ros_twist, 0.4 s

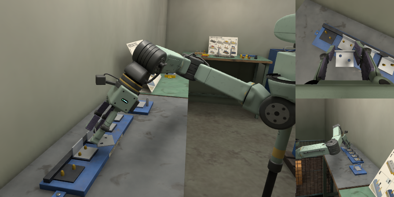R 801 145 86, 56 18 -81, 30 -95 -1, 55. Camera 660 678 364, 1 -95 -32, -100 -2 3

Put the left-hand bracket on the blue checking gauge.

twist: {linear: {x: 0.113, y: 0.141, z: -0.005}, angular: {x: 0.00, y: -0.01, z: -0.90}}
gripper: {position: 0.045}
